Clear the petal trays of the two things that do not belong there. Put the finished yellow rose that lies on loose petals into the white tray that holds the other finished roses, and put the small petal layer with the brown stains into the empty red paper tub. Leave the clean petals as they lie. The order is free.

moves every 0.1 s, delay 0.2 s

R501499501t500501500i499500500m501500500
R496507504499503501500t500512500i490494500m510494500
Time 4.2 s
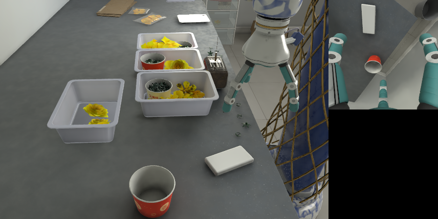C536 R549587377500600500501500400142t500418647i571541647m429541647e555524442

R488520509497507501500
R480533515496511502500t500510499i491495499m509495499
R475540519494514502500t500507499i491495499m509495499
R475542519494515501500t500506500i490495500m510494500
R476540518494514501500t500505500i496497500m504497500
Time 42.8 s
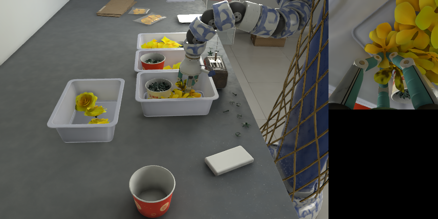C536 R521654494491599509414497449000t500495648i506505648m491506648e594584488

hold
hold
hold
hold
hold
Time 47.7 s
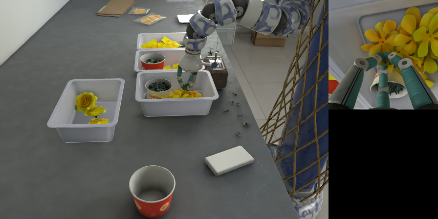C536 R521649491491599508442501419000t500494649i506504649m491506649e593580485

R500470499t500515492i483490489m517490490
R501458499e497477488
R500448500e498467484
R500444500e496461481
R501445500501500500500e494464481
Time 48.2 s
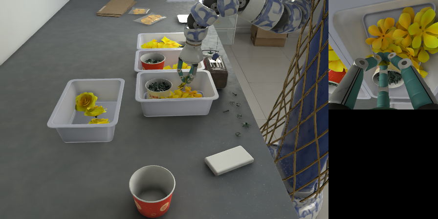C536 R521637491491599507442501419000t500495649i505504649m491506649e593576483

R502449499e494469483
R501465500
R501482501
hold
hold
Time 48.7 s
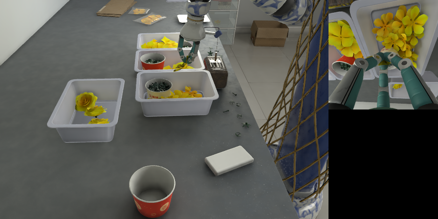C536 R521617491490599508442501419000t500495649i505504649m492506649e591562476

hold
R497499483496506499500
R492499465492512498500
R488499448489516498500
R486499439489517498500
R486499434488517498500
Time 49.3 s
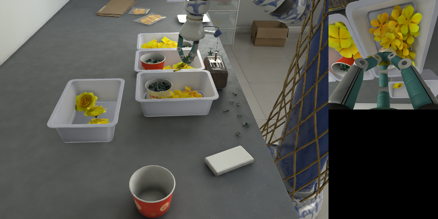C536 R520617486492600505437499422000t500495649i505504649m492506649e589560475

R486498432488518498500
R486498432487518498500
R486498432487518498500
R486498432486518498500
R486498432486518498500t500513493
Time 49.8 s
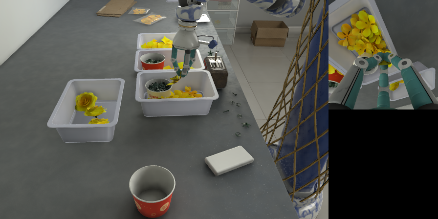C536 R514616458495599491419491442000t500495648i504505649m492506649e582555472

R487497432486518498500
R487498432487518498500
R486497432487518498500
R486499433487518498500
R487499433486517498500
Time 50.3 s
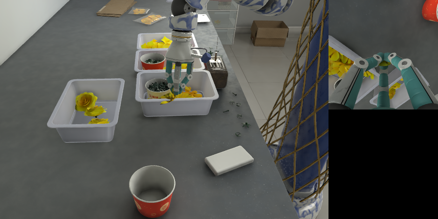C536 R508616429494597476406486468000t500496648i504505649m492506649e573556471

R487499432486517498500e474524491
R486497432486518499500e474522488
R486497429486519499500e472516485
R485495426485519499500e467504485
R487498434486517498500e472500486
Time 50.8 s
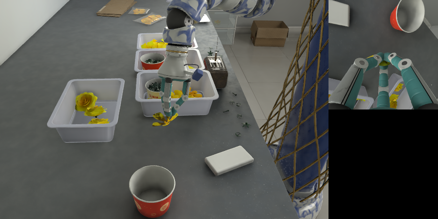C536 R502616402489592463401486494000t500496648i504505649m492506649e560560469

R489501443490512499500e474498481
R492503450493507500500e476495479
R491505456e475489477
R492516464e479493478
R495533472498501500500e485502479
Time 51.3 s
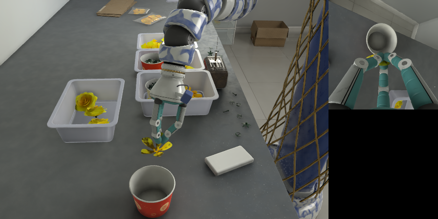C536 R496616375482586453402489517000t500496648i504505649m492506649e547559461

R496544481e490508484
R499548491e493509490
R499540497e493504493
R501532500
R502522500
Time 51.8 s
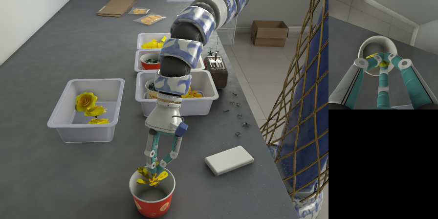C536 R493630362481585451402490519000t500496648i504505649m492506649e540558453

R501511501
R500504501
hold
hold
hold
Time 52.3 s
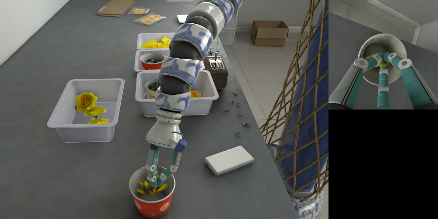C536 R493640362481585451402490519000t500495648i504505649m492506649e538558451

hold
hold
R501498501
hold
hold
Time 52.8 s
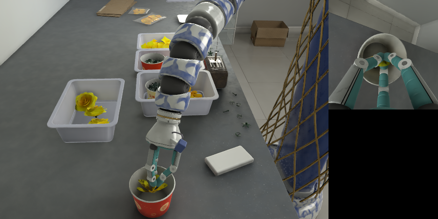C536 R493640362481585451402489519000t500496648i504505649m492507649e538558451

hold
hold
Ri485489490m515489490
Rt500503496i494494494m507494493
Rt500486499i509503497m494502496
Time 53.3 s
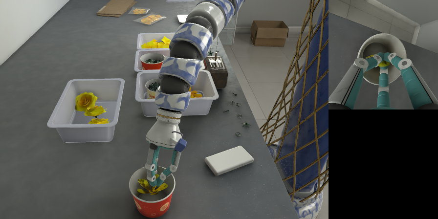C536 R493639362481585451402489519000t500496648i504505649m492507649e538558452

Rt500481499i518508498m485507498
Rt500482499i519510499m484509499
Rt500489500m488506501
Rt500495500i506503500m495502500
hold
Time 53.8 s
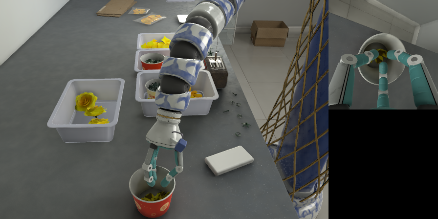C536 R493639362481585451402489519027t500478647i518511646m481511646e538558452

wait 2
R501486501t500492500i506504501m494504501
R501473501t500488500i510506501m490506501
R502463502i509505500m491506500
R506459507e512503510
R511455513e516500514
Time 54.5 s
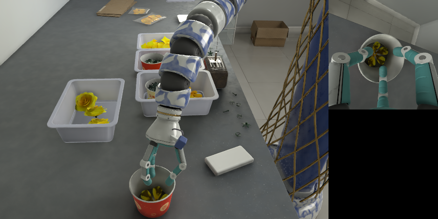C536 R493636362481585451402489519050t500466647i528516647m472516647e539559453

R513456521e520498518
R518463527e525496520
R518468528e527494518
R514479521e521495512
R508488512e510495506
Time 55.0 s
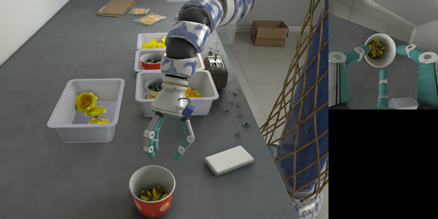C536 R497618368481585450403489519062t500461647i534519646m466520646e547560459

Re502498501
hold
hold
hold
hold
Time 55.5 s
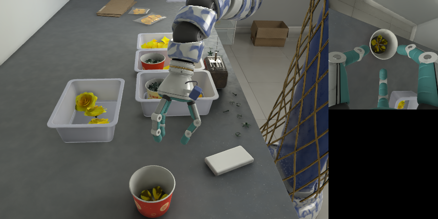C536 R501613374481585451402489520062t500461647i534519646m466520646e553559462

hold
hold
hold
R501499500
hold
